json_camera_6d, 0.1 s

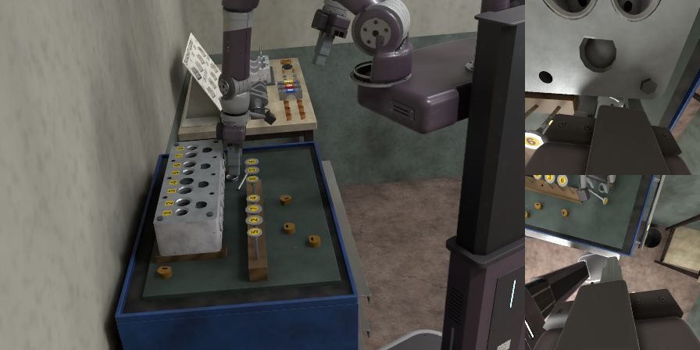R 146 -296 1471, -28 91 30, -44 -40 80, 0. L -71 -25 1469, -2 87 49, 6 -49 87, 45. Base. Camera 736, -8 -87 -48
{"right": {"position": [0.146, -0.296, 1.471], "rotation": [-0.850, -0.092, -0.519, -0.445, -0.404, 0.799], "gripper": 0.000}, "left": {"position": [-0.071, -0.025, 1.469], "rotation": [-0.998, -0.049, 0.041, 0.060, -0.490, 0.870], "gripper": 0.045}, "base": [0.000, 0.000, 0.000]}

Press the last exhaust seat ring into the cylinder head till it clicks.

{"right": {"position": [0.147, -0.296, 1.471], "rotation": [-0.849, -0.092, -0.520, -0.445, -0.404, 0.799], "gripper": 0.000}, "left": {"position": [-0.074, -0.021, 1.471], "rotation": [-0.994, -0.109, 0.007, 0.060, -0.489, 0.870], "gripper": 0.045}, "base": [0.000, 0.000, 0.000]}
